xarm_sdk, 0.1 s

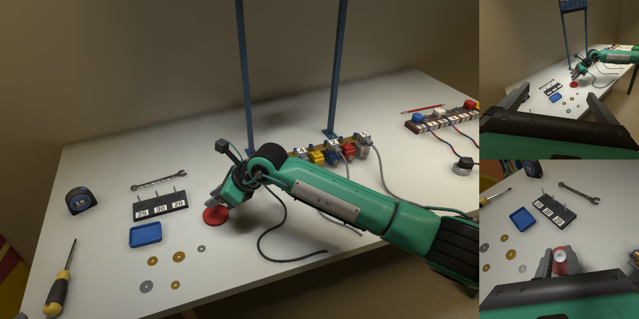R 802 117 69, 46 55 -69, 77 -64 0, 24. L 516 446 326, 76 -62 -21, -65 -66 -37, 110. Camera 236 199 639, 75 -22 -63, -35 -93 -9
right.set_servo_cartesian([802.5, 116.9, 68.6, 179.7, -46.0, 50.5])
right.set_gripper_position(189)
left.set_servo_cartesian([515.7, 445.5, 325.7, -119.1, -64.7, -102.6])
left.set_gripper_position(850)

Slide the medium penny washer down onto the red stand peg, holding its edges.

right.set_servo_cartesian([802.3, 116.3, 64.8, 179.7, -46.0, 50.5])
right.set_gripper_position(143)
left.set_servo_cartesian([515.7, 445.7, 325.6, -119.0, -64.7, -102.7])
